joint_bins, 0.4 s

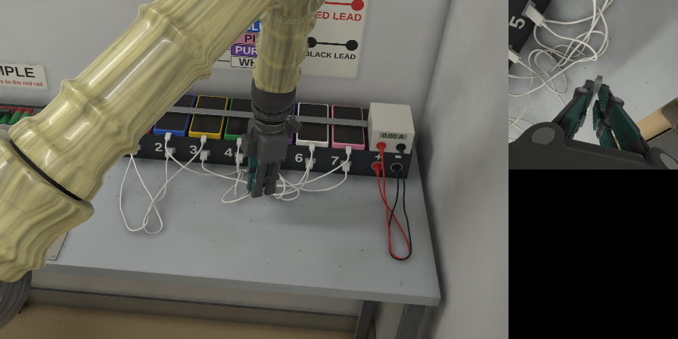R joints 128 25 9 102 -38 -34 65, 720 -330 88, -5 4 -100, -71 -71 0, 11. Torso joints 724. Base. Camera -232 -666 974, 72 27 -64, 37 -93 3

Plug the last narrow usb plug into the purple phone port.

114 142 159 104 96 92 20 0 128 128 128 128
